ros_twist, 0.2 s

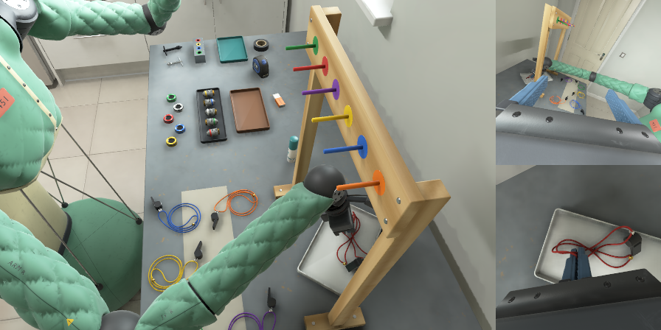R 987 -237 27, 46 -2 -89, -2 -100 1, 2. L 617 191 439, 18 -97 -15, -96 -20 18, 110. Camera 730 -652 833, 0 61 -79, 100 -1 -1

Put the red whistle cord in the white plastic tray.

right_twist: {linear: {x: 0.001, y: 0.002, z: 0.000}, angular: {x: 0.00, y: 0.00, z: 0.00}}
right_gripper: {position: 0.000}
left_twist: {linear: {x: 0.000, y: 0.001, z: 0.000}, angular: {x: 0.00, y: 0.00, z: 0.00}}
left_gripper: {position: 0.110}
